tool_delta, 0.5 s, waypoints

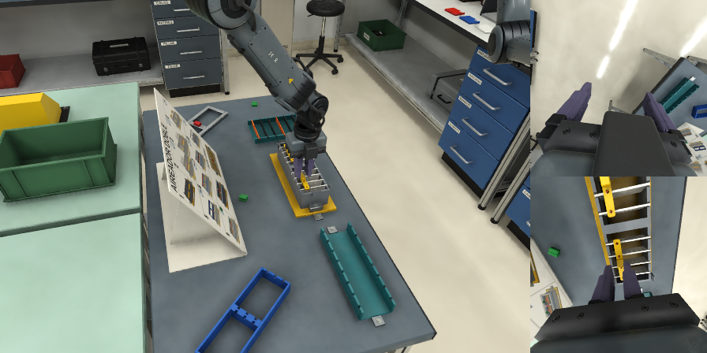R 110 678 769, 0 100 0, 96 0 27, 19. L 588 477 587, 0 100 0, -83 0 -55, 94. Base. Camera 1631, 1 67 74, 100 -1 0

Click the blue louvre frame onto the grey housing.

R346387515500500462511 L500500500 B500500500
